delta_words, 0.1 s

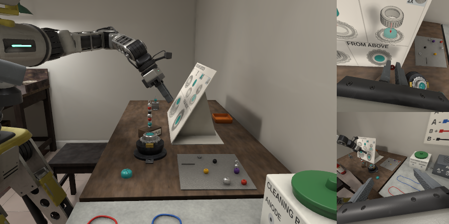R -199 33 287, 71 38 59, 67 -9 -74, 110. L 5 189 864, 56 82 -7, -12 -1 -99, 13. Base. Camera 346, 0 27 96, 100 0 0

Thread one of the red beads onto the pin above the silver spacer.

R right 0 tipaway 0 L left 18 up 10 away 67 tipaway 1 ccw 8 close 5 B500500500
